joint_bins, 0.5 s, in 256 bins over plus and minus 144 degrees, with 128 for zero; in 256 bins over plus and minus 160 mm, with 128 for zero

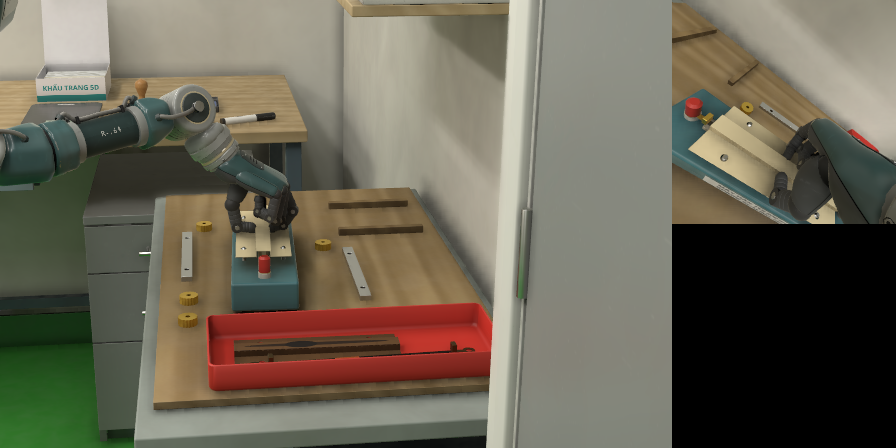R joints 4 46 -25 115 20 -63 40, 481 -219 71, 3 2 -100, 100 -1 3, 9, tips 17 28 107, 18 60 108, 6 45 62, -10 42 56, -22 41 51. Torso joints 792. Base. Camera 415 -1785 623, 10 94 -32, 99 -11 0

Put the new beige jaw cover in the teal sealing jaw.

127 127 128 126 127 130 128 0 128 128 128 128 128 128 128 128 128 128 128 128 128 128 128 128 128 128 128
